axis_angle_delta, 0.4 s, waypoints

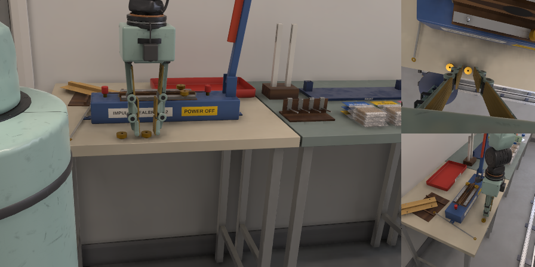R 498 -284 34, 0 0 -100, 7 -100 0, 36. Base. Camera -530 -194 408, 91 -20 -36, -20 -98 4

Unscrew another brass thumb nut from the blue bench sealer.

position: 3.5 -3.5 5.7; rotation: 0.00 0.00 -1.00 26.2; gripper: 4.2
base: 0.0 0.0 0.0
